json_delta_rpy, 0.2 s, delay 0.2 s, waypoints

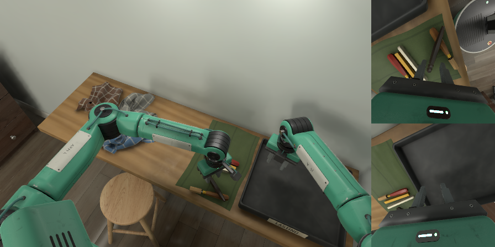R 667 -293 105, 0 0 -100, -16 -99 0, 40. L 536 -104 60, -2 -3 -100, -83 56 0, 36. Base. Camera 133 -191 927, 53 26 -80, 44 -90 0

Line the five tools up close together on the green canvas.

{"right": {"position": {"x": 0.1, "y": 0.6, "z": 0.1}}, "left": {"position": {"x": 0.6, "y": 0.2, "z": -26.6}, "rotation": {"roll": -5.7, "pitch": 3.7, "yaw": -1.4}, "grip": 0.29}, "base": {"forward": 0.3, "left": -0.9, "turn_left": 0.0}}
